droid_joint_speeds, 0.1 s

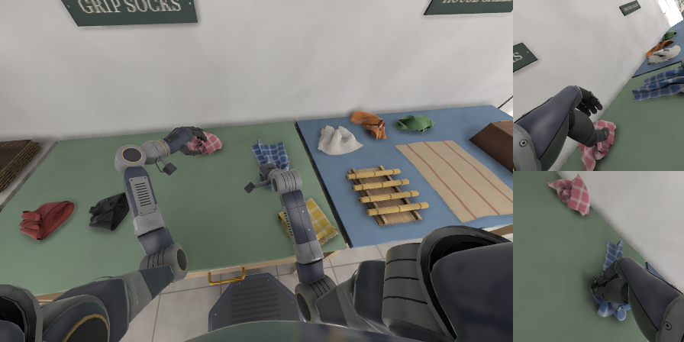R joints -55 12 43 104 -9 -68 0, 501 -90 816, 12 1 -99, 98 15 12, 0, tips 14 46 125, 21 51 126, 4 47 126, -12 47 122, -28 49 110. L joints 5 29 11 88 52 -72 -53, 609 149 950, 43 -37 -82, -62 54 -57, 37, tips 15 -21 124, 21 -73 125, 4 -73 125, -12 -73 121, -28 -76 110. Torso joints 554. Base. Camera 108 -8 1408, 61 -7 -79, -12 -99 0

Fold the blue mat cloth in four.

[-0.34, -0.63, -0.19, 0.48, -0.10, -0.11, 0.77, 1.00, 0.000, 0.000, 0.000, 0.000, 0.000, 0.000, 0.000, 0.000, 0.000, 0.000, 0.000, 0.000, 0.000, 0.000, 0.000, 0.00, 0.00, 0.00, 0.00, 0.00, 0.00, 0.00, 0.61, 0.000, 0.000, 0.000, 0.000, 0.000, 0.000, 0.000, 0.000, 0.000, 0.000, 0.000, 0.000, 0.000, 0.000, 0.000, 0.000, 0.000, 0.000, 0.00]
